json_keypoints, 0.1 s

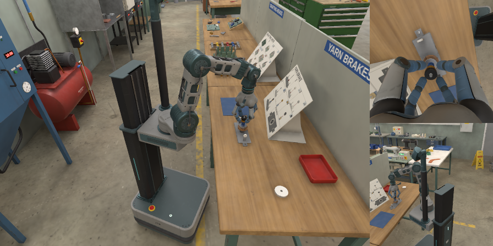R 439 137 110, 0 0 -100, -68 74 0, 42, tips 0 -31 157, 30 0 157, 0 31 158, -30 0 157. Base. Camera 561 -870 827, -34 72 -61, 92 40 -4
{"arm": {"points": [439.0, 136.3, 230.3, 460.1, 113.6, 110.2, 418.1, 159.5, 110.3], "thumb": [0.0, -30.6, 157.2], "index": [30.3, 0.0, 157.0], "middle": [0.0, 30.6, 157.8], "ring": [-29.9, 0.0, 157.0]}, "base": [0.0, 0.0, 0.000]}

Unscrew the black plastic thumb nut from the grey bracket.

{"arm": {"points": [439.8, 136.2, 230.2, 446.5, 106.6, 110.0, 431.6, 166.6, 110.3], "thumb": [0.0, -31.4, 156.4], "index": [30.0, 0.0, 157.0], "middle": [0.0, 30.4, 157.9], "ring": [-30.0, 0.0, 156.9]}}
